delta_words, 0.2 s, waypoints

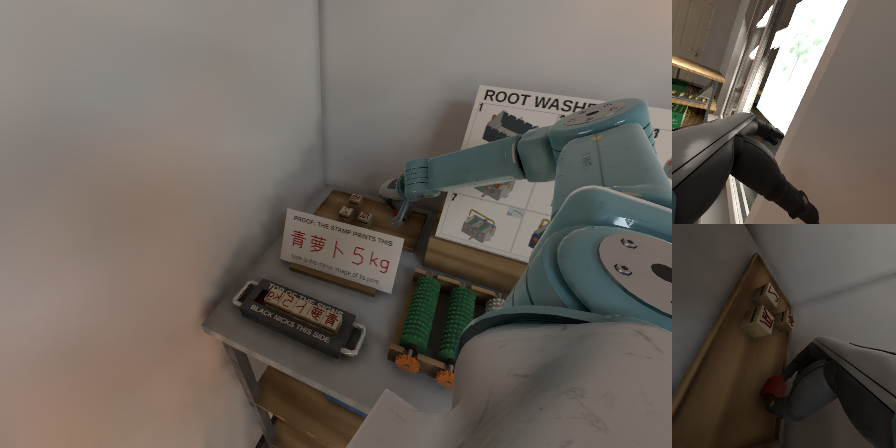R 167 519 656, 37 89 26, -58 0 81, 14, tips 15 25 124, 15 64 125, 7 43 72. L -412 465 -129, -82 35 46, 54 16 83, 96, tips 15 12 123, 21 -106 124, 4 -106 125. Base. Head -50 41. Camera 548, 0 65 76, 100 0 0

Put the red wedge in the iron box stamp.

R right 0 close 14t502521494i503481494m500500497 B500500500 E501500
